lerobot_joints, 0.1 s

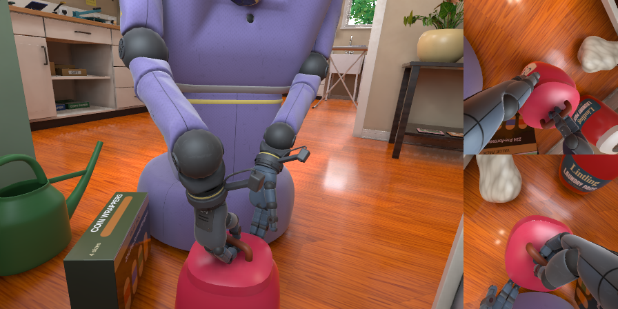R joints 42 1 -17 53 24 -75 60, 509 -114 236, -51 65 -56, 35 -44 -83, 1, tips 18 39 102, 26 55 107, 7 55 107. L joints 24 -3 -44 64 6 -21 164, 474 -72 257, 60 -78 -19, 11 -15 98, 25, tips 51 -88 63, 26 -129 85, 7 -129 85. Torso joints 11. Camera 925 -277 537, -90 32 -30, 32 95 4
{"right_j1.pos": 42.4, "right_j2.pos": 1.3, "right_j3.pos": -17.2, "right_j4.pos": 52.9, "right_j5.pos": 23.5, "right_j6.pos": -74.9, "right_j7.pos": 60.2, "right_grip.pos": 1, "right_thumb_x.pos": 18.2, "right_thumb_y.pos": 38.9, "right_thumb_z.pos": 101.6, "right_index_x.pos": 26.3, "right_index_y.pos": 55.1, "right_index_z.pos": 106.7, "right_middle_x.pos": 7.2, "right_middle_y.pos": 55.1, "right_middle_z.pos": 106.7, "left_j1.pos": 23.7, "left_j2.pos": -3.1, "left_j3.pos": -43.6, "left_j4.pos": 63.8, "left_j5.pos": 5.8, "left_j6.pos": -21.1, "left_j7.pos": 164.2, "left_grip.pos": 30, "left_thumb_x.pos": 51.2, "left_thumb_y.pos": -88.2, "left_thumb_z.pos": 63.4, "left_index_x.pos": 26.3, "left_index_y.pos": -129.0, "left_index_z.pos": 85.4, "left_middle_x.pos": 7.2, "left_middle_y.pos": -129.0, "left_middle_z.pos": 85.4, "t1.pos": 11.0}

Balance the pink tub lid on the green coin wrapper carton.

{"right_j1.pos": 43.3, "right_j2.pos": 1.3, "right_j3.pos": -16.2, "right_j4.pos": 51.4, "right_j5.pos": 26.0, "right_j6.pos": -76.3, "right_j7.pos": 58.3, "right_grip.pos": 3, "right_thumb_x.pos": 17.2, "right_thumb_y.pos": 30.9, "right_thumb_z.pos": 104.6, "right_index_x.pos": 26.3, "right_index_y.pos": 50.1, "right_index_z.pos": 104.7, "right_middle_x.pos": 7.2, "right_middle_y.pos": 52.0, "right_middle_z.pos": 105.1, "left_j1.pos": 24.0, "left_j2.pos": -3.0, "left_j3.pos": -44.0, "left_j4.pos": 63.0, "left_j5.pos": 6.5, "left_j6.pos": -20.1, "left_j7.pos": 164.1, "left_grip.pos": 31, "left_thumb_x.pos": 51.6, "left_thumb_y.pos": -87.7, "left_thumb_z.pos": 63.7, "left_index_x.pos": 26.3, "left_index_y.pos": -129.3, "left_index_z.pos": 86.1, "left_middle_x.pos": 7.2, "left_middle_y.pos": -129.6, "left_middle_z.pos": 84.5, "t1.pos": 11.1}
